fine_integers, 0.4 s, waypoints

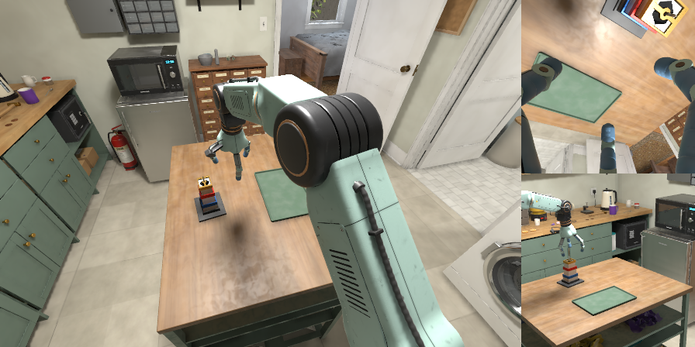R 639 124 251, 19 2 -98, 98 9 19, 104, tips 0 -60 147, 52 30 147, -52 30 147. Base. Head -15 41. Camera 50 188 718, 73 -20 -66, -26 -97 0
63873,12425,25144,20290,22259,2176,10398,0,-6001,14688,5209,2992,14683,-5190,2989,14664,0,0,0,-2642,7192

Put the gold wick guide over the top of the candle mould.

done
